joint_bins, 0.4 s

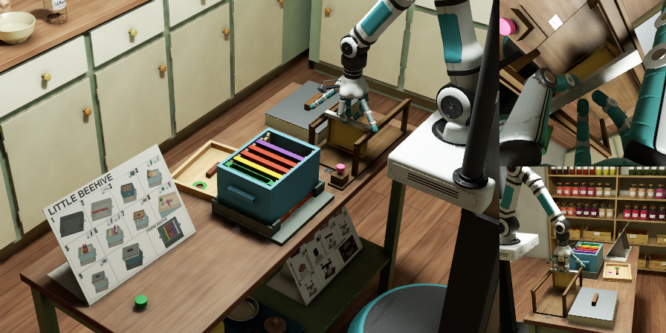R joints 8 12 132 0 35 82, 435 -51 143, 0 0 -100, 0 -100 0, 28, tips 0 -22 146, 113 -37 129, 13 18 146, -13 18 146, -113 -37 129. Torso joints 690. Base. Camera -604 1850 1488, 49 -65 -58, -80 -60 0

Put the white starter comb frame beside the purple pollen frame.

128 131 128 128 125 128 45 128 128 128 128 128 128 128 128 128 128 128 128 128 128 128 128 128 128 128
